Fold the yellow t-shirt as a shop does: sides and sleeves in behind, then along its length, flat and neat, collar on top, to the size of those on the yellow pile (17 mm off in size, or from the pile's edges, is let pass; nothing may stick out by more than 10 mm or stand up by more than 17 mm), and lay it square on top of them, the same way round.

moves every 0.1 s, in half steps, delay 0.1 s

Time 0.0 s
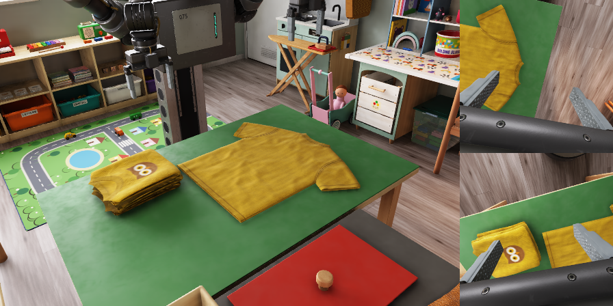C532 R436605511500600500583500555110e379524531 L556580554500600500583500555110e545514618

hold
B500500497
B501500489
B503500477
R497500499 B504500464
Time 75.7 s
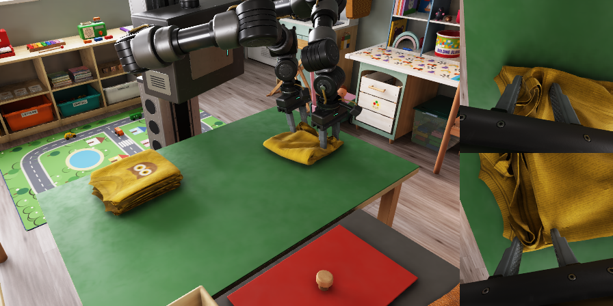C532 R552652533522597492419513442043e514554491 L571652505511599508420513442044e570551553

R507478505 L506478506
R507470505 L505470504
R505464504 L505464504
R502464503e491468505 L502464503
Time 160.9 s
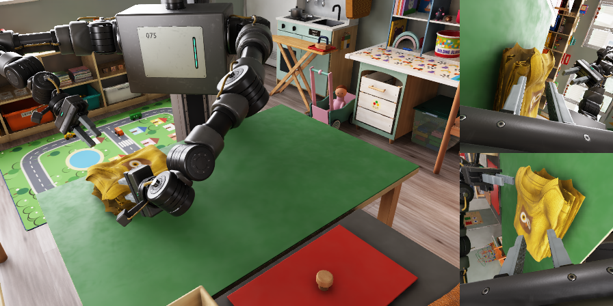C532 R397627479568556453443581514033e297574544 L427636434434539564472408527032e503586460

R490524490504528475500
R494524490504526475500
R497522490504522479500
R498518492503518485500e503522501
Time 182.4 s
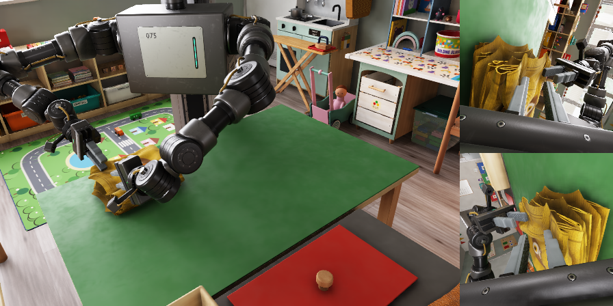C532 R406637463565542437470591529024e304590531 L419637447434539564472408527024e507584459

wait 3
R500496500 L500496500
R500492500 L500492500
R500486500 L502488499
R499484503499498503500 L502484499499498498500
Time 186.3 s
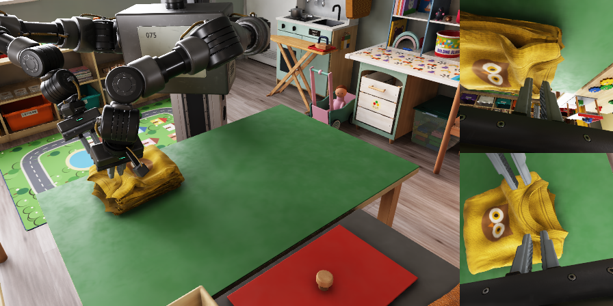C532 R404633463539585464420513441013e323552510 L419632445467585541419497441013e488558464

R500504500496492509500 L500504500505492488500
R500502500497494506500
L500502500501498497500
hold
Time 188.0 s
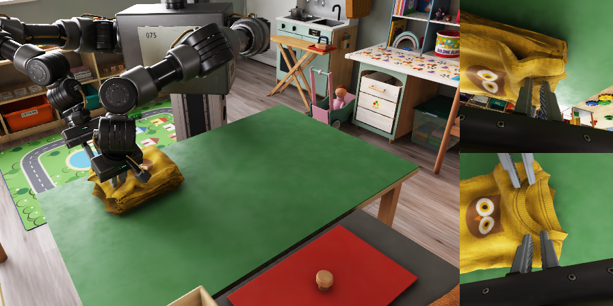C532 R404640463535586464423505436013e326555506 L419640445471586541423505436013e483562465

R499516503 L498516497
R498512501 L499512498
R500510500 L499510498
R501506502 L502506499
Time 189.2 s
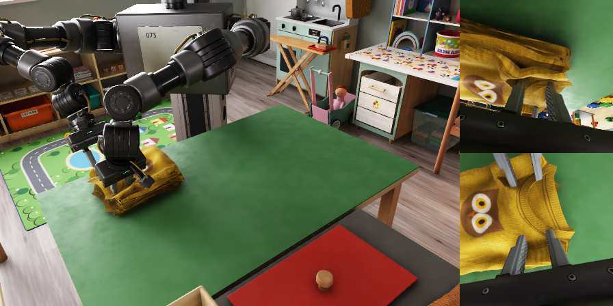C532 R406643465535587465423505436030e327558504 L420643446471586541423505436030e485564464

R507500505500500500507 L506498506500500500507
R506500506 L507498508
R506500506500500500507 L507500505500500500507
R507498508 L508500507
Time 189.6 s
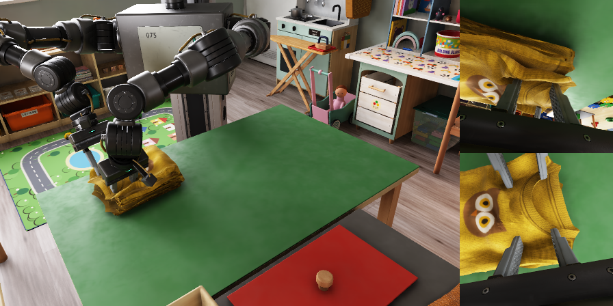C532 R407644466535587464423505436044e328557504 L422643447471586541423505436044e488564463

R508498507500500500507 L507500505500500500507
R507500505e507492496 L507500508
R507500505500500500507 L506500506500500500507
R506500506 L508500507
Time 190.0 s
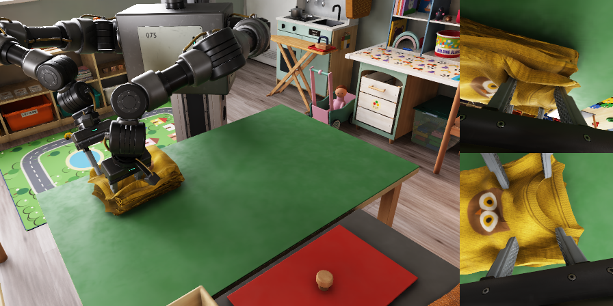C532 R408643467535586464423505436058e329557503 L423643449471586541423505436058e491564462

R508500507500500500507 L507500505502500499507
R508500507 L507500505e509488499
R508500507500500500507 L506500506500500500507e512492498
R506498506 L508498507
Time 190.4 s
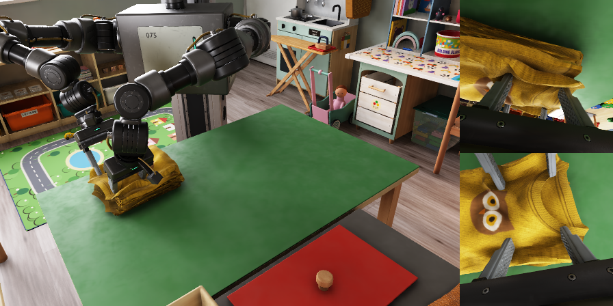C532 R410643468535586464423505436072e330556502 L424643450471586542423505436072e492563462

R506500506500500500507 L508498507500500500507
R507500505 L507500505
R507500505500500500507 L506500506500500500507
R507500505 L506500506
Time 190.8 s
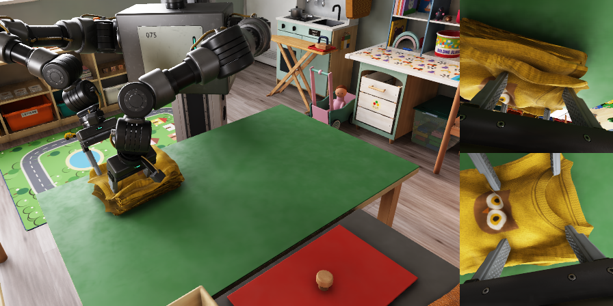C532 R411643469535586464423505436086e331556501 L426643451471586541423505436086e495562462

R506500506500500500506 L507500505500500500506
R506500506 L507500505
R505500504502500499505 L506500506500500500505
R505500504
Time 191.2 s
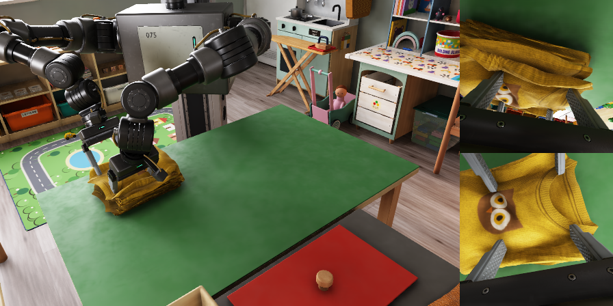C532 R412643470535586464423505436099e332555501 L427643452471586541423505436099e497562461

R505500504500500500504 L504500502500500500505
hold
hold
L501500502
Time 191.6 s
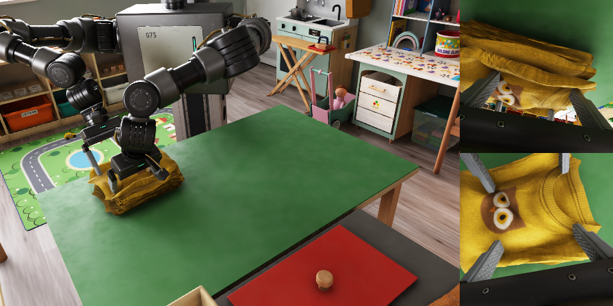C532 R413643471535586464423505436108e333555500 L428643452471586541423505436108e499562461

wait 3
R500496500 L500496500
R500492500 L500492500
R500486500 L500486500
R501480502 L502482499
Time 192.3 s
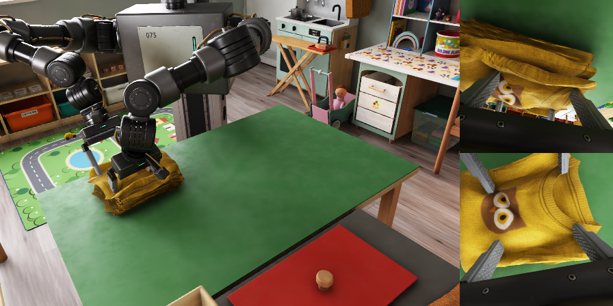C532 R413642471535586464423505436108e333555500 L428642452471586541423505436108e499562461

R501476502 L502478499
R501476502500500500460 L503476501501500497490
R501480502500500500460 L503478501501500497460
R500480500500500500460 L501480502500500500460
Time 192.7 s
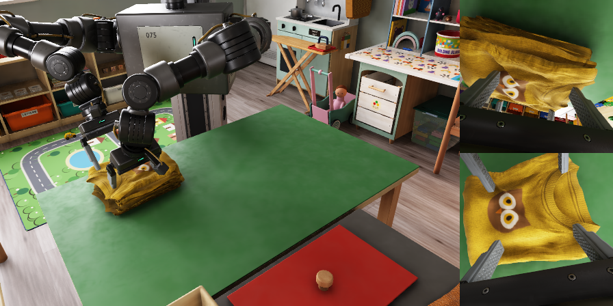C532 R413638471535586464423505436105e333552502 L428638452471586541423505436108e499559461

R503482501500500500460 L503484501500500500460
R504484502502500499460 L505486501500500500460
R506486506502500499460 L506486503500500500460
R506488506 L508486507500500500461
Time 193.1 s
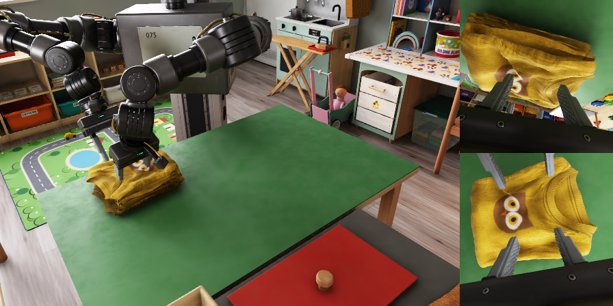C532 R414635471536586465423505436048e333549502 L429635452472587541423506436061e499557462

R508490507 L508488507
R510492506 L510492506
R507494505 L509496504
R507498505 L508498507
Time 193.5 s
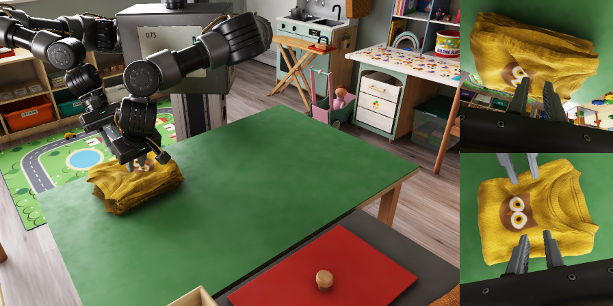C532 R415633472536586465423506436022e334547502 L430633454472587541424506436022e502555462

R508500507 L508500507
R511502507 L509500508
R511502507 L511502507
R509502508e516490496 L508502507
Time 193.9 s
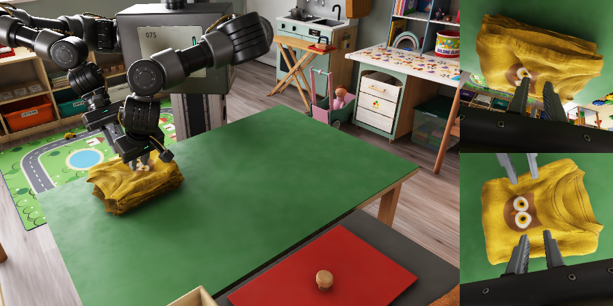C532 R417633473536586465423506436022e336546501 L432632455472587541424506436022e505555461

R506500506e515488498 L507502505
R505500504e511492499
Re505500497 L503500501
hold
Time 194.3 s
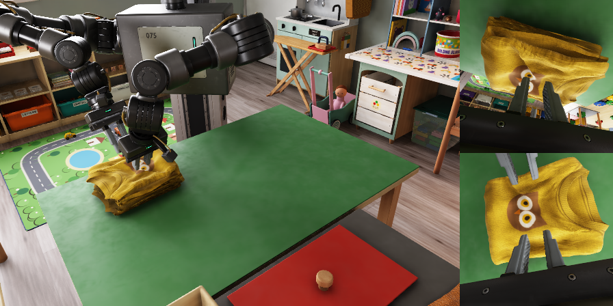C532 R418633475536586465423506436022e338544501 L434633456472587541423506436022e507556461

hold
hold
R500502500 L500502500
R500506500 L500506500
R500512500 L502512499
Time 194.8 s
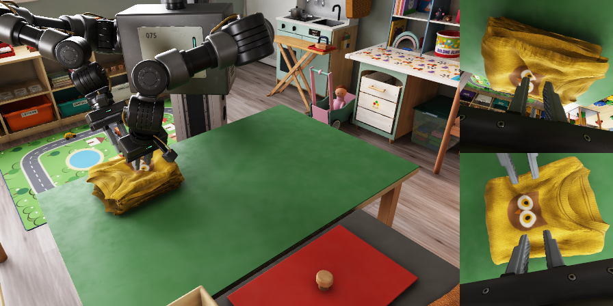C532 R418633475536586465423506436022e338545501 L434633456472587541423506436022e507556461

R500516500 L502514496
R500516500 L502516496
R498518501 L502518496
R498518501 L502520496
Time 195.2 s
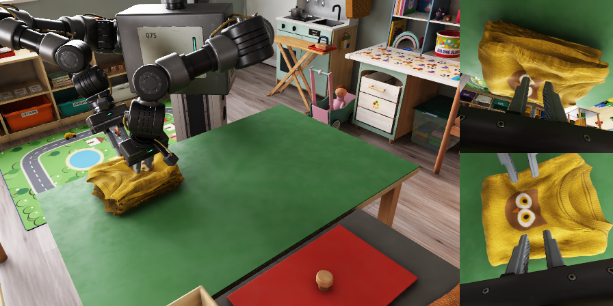C532 R418636475536586465423506436022e338547500 L434636455472587541424506436022e507557461

R498518501 L504518495
R498518501499500503500 L504518495
R499518503 L504518495
R498518501 L502518496501500502500
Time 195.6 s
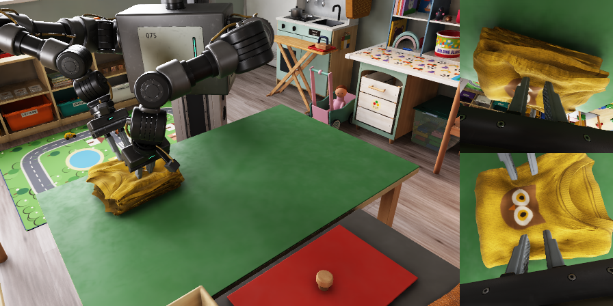C532 R418639475535587465423505436022e338550498 L435639454472587541423506436022e506560460

R498516501 L501516497
R498514501 L500514500
R501510502 L500510500
L504504502
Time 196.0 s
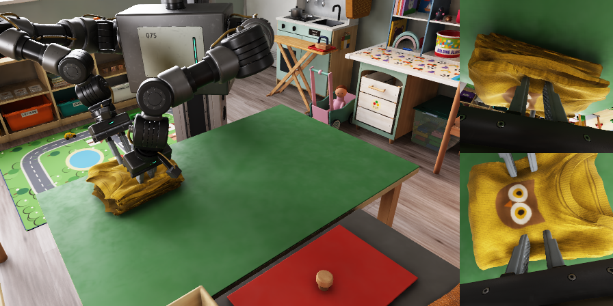C532 R417643475535587465423505436022e338553497 L435643454471586542423506436022e506562460

R504502502500500500505 L504500502500500500505
R505500504 L505500504
R506500506500500500511 L506500506500500500510
R507498508 L507500505
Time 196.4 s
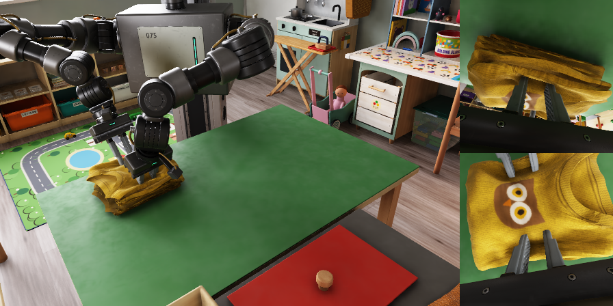C532 R418643475535587465423505436026e339554497 L435643454471586542423506436027e507563460

R508498507500500500507 L508498507500500500507
R507498505 L507500505
R507500505500500500507 L506500506500500500507
R506500506 L506500506
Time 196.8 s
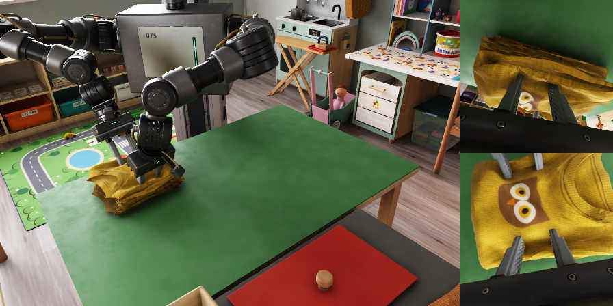C532 R419643477535587465423505436040e340553496 L437643455471586542423505436040e509563460

R506500506500500500507 L507498508500500500507
R507500505 L508498507
R508500507500500500507 L508498507500500500507
R508500507 L507500505
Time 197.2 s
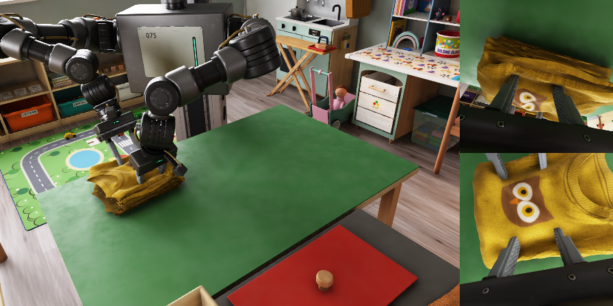C532 R421643478535587465423505436060e343553495 L438643457471586542423505436060e512563460

R507498508500500500507 L506500506500500500507
R506498506 L506500506
R506500506500500500507 L507500508500502500507
R507500505 L507500505
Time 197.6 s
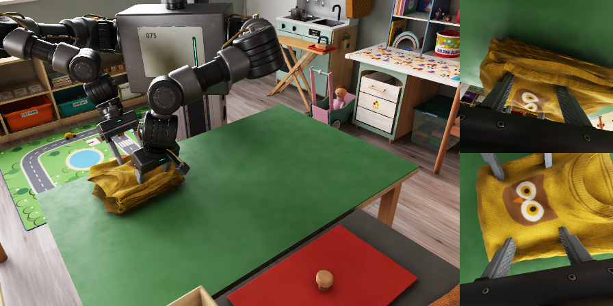C532 R422643479535587464423505436068e344552494 L439643458471586542423505436068e513563459

R507500505500500500506 L507500505500500500507e505494501
R505500504 L506500503
R505500504500500500505 L506500506500500500505
R505500504 L505500504
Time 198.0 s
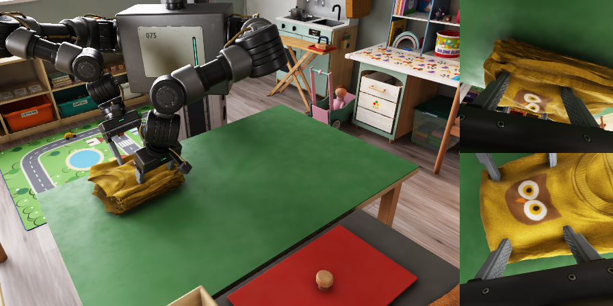C532 R423643480535587464423505436081e346552494 L441643459471586542423505436081e515562460

R505500504500500500504 L505500504500500500504
hold
hold
hold
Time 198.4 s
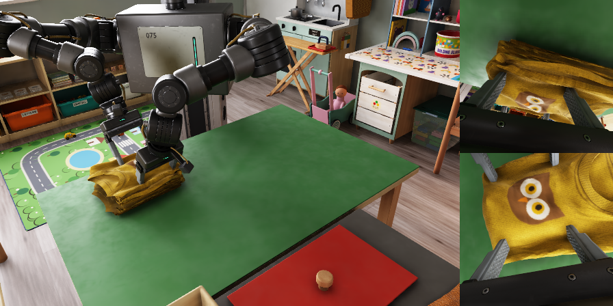C532 R424643481535587464423505436089e347552493 L442643459471586542423505436090e516562460

L498500501
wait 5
R500498500 L500498500
R500494500 L500494500
R500490500 L500490500
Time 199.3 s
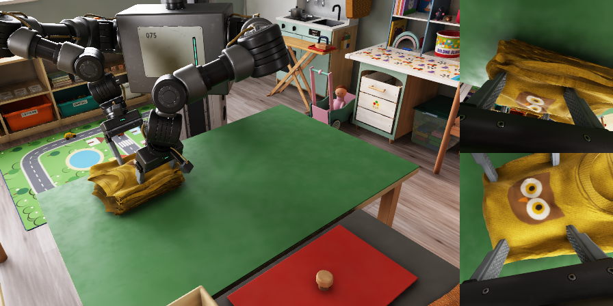C532 R424643481535587464423505436089e347552493 L441643459471586542423505436090e516562460

R500488500 L502488499
R501484502 L502486499
R501482502 L502484499
R500480500 L502480499
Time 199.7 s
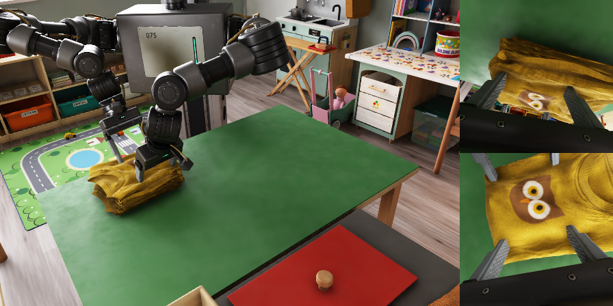C532 R424641481535587464423505436090e347550494 L442641459471586542423505436090e516561460

R500480500 L502480499
R500480500 L501478497
R498480501 L502480496501500502500
R498478501e497476511 L505476493502500503500
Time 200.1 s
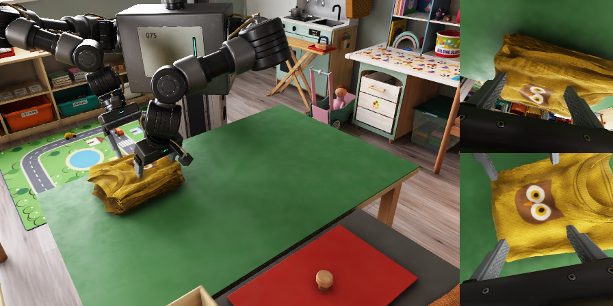C532 R424637481535587464423505436090e346546495 L442637459471586542423505436090e516558460

R497476499e494474513 L508474491502500503500
R497474499e492474514 L510472490503500505500
R496474500e490478515 L511472487503500505500
R496474500e490476515 L512476484503500505500
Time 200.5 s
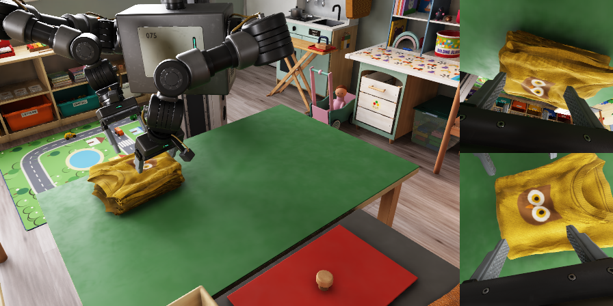C532 R423632481535587464423505436090e346541498 L443632457469585543423504436090e518556461

R496474500e490476515 L513478483503500505500
R496476500e492478514 L515486482504500507500
R496478500 L518490478504500507500
R495478499 L519496473504500507500
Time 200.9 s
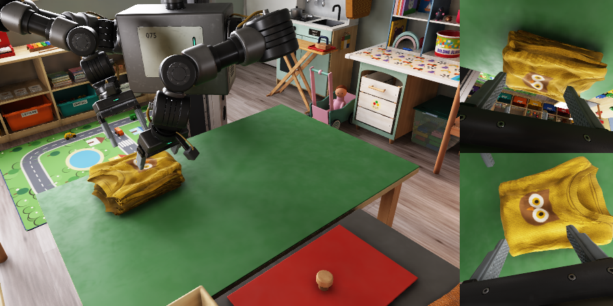C532 R422627481535587464423505436090e344537501 L446628454466583545423503436090e521554461

R492478498 L522496469504500507500
R492480498 L524496466504500507500
R492480498 L528496461504500507500
R494482497 L529498458504500507500
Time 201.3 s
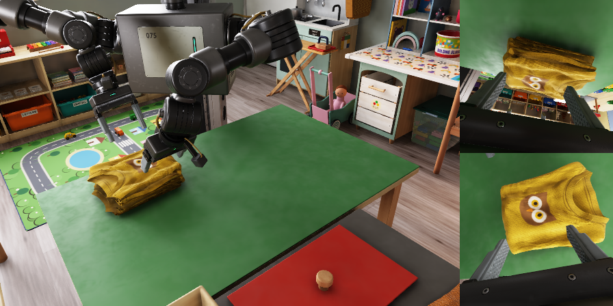C532 R421623480535587465423505436090e342534503 L450627448462579547423501436090e522555461

R492484498 L529500458504500507500
R492486498 L526500460504500507500
R492488498 L525500463502500508500
R494488497 L525504463502500508500
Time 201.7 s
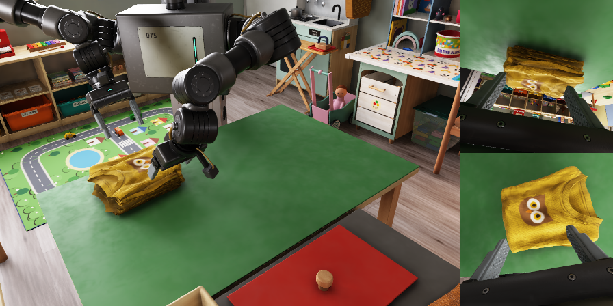C532 R420620480535587465423505436090e340532506 L456626440458576550423499436090e521555461

R496490498 L525508463503500505500
R496492498 L524512461503500505500
R494494497501500497500 L524514461503498505500
R494494497 L521516465503498505500
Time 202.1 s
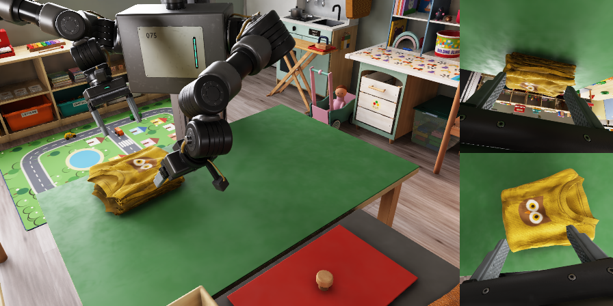C532 R419618479535587465423505436090e338531507 L460628432455573551423496436090e517557461

R496494498 L520514470503500505500
R497494499 L515512478
L512508484502500503500
hold
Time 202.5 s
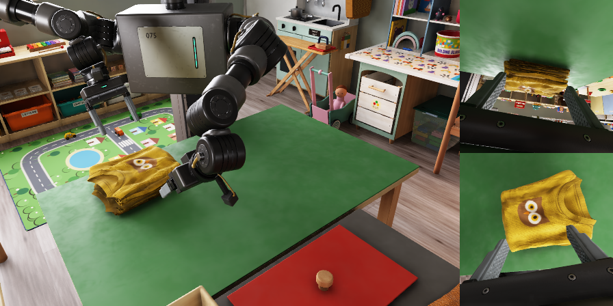C532 R418617479536586465423506436090e336532509 L464630426452570552423495436090e513561460

hold
hold
hold
L498500501498502504460
L495500503495504507460
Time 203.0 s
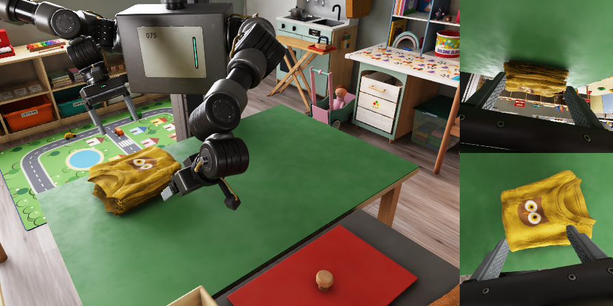C532 R417616479536586465423506436090e336532509 L465631425451570553423495436090e512563460

L494502506494508510460
L493502508492510514460
L490502510489512518464
L488502511489514520500
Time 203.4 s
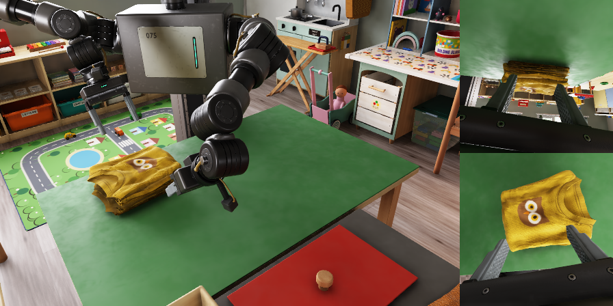C532 R417616479536586465423506436090e336532509 L464631426449568552421488440052e515563459

L487504514487516521500
L486506515484518525500
L484504516484520528500
L484506516482520529500
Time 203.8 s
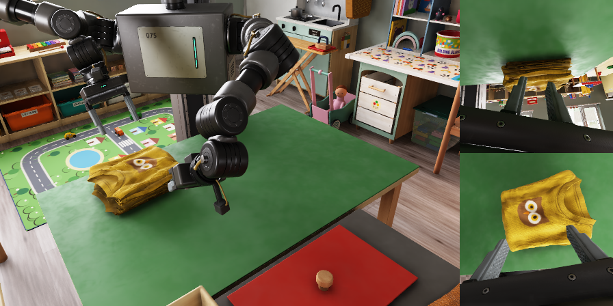C532 R417617479536586465423506436090e336532509 L461632429445565552418470451030e521564460

L484506516482520529500
L484506516483520531500
L483506519483520531500
L483508519483520531500
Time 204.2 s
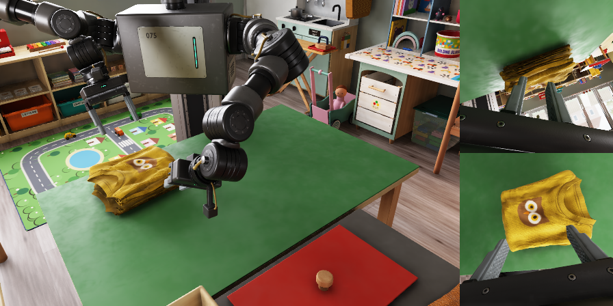C532 R417616479536586465423506436090e336532509 L458633432440560553420449467030e526566460

L484506516482520529500
L484508516482520529500
L484508516482520529500
L484508516483522531500
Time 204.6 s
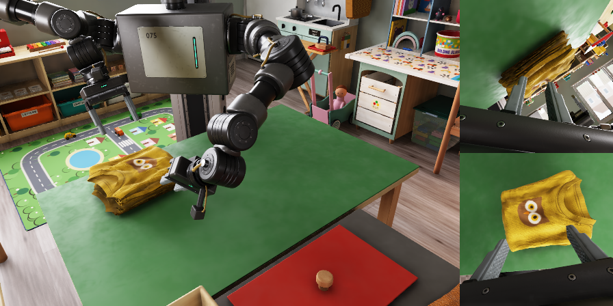C532 R417616479536586465423506436090e336532509 L455635435436554554429431485030e530570460

L484508516483522531500
L485510518482520529500
L485508518482520529500
L486508515482520529500
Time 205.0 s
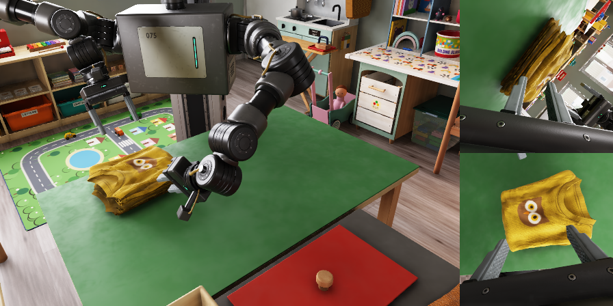C532 R417617479536586465423506436090e336532509 L451636439434547558444417504030e530574460

L484510516482522529500
L484510516484520528500
L485508518486516524500
L486508515489512518500
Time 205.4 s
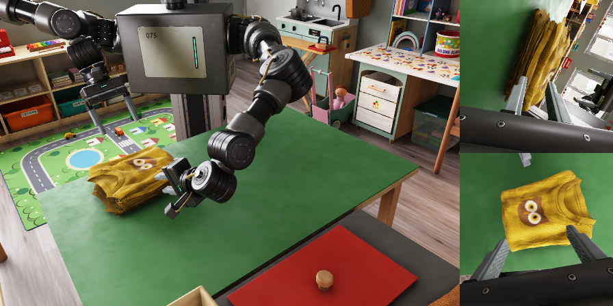C532 R417616479536586465423506436090e336532509 L448638442434542562463410521030e528578459

L487506514
L487506514499502503500
L490504510
L492504509
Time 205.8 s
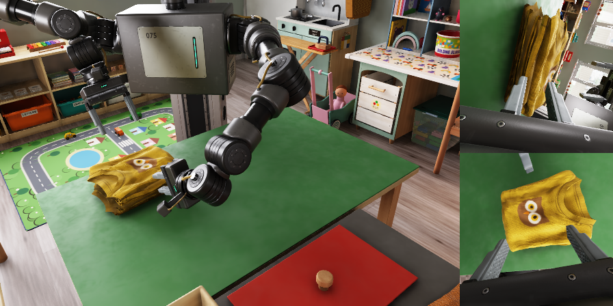C532 R417616479536586465423506436090e336532509 L446640445434539564472408527030e528580459

L493504508
L495502507
hold
hold
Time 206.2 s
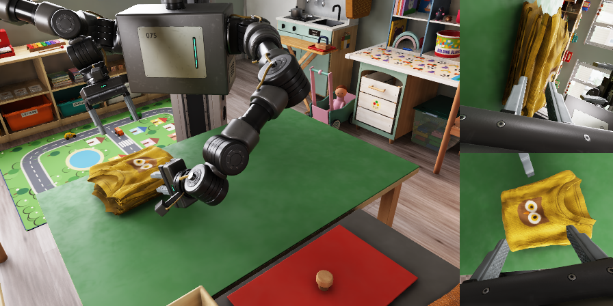C532 R417616479536586465423506436090e336532509 L444640446434539564472408527030e528581459

L500500500
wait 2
L498500501
L498500504
L498502504
L496502505
L494502506
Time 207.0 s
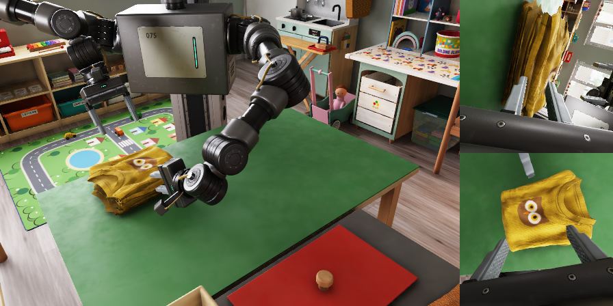C532 R417616479536586465423506436090e336532509 L444641447434539564472408527030e528581459

L493502508
L493502508
L493502508
L493502508
